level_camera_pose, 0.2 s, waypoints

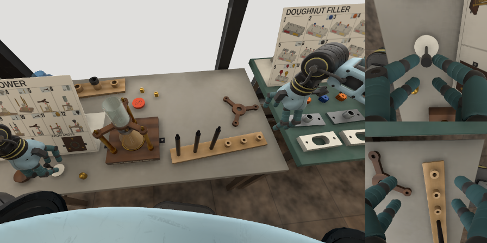R 322 466 311, 0 100 0, 9 0 -100, 75, tips 19 -46 131, 19 45 131, -19 46 131, -19 -46 131. L -446 548 164, 0 100 0, -7 0 100, 16, tips 19 16 131, 19 -16 131, -19 -17 131, -19 17 131. Base. Camera 619, 0 85 52, 100 0 0
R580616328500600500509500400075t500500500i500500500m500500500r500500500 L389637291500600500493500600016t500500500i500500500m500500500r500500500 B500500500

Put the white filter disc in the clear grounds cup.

Ri500501500 L389637291500600500493500600010t500497500i500505499m500506499r500494499
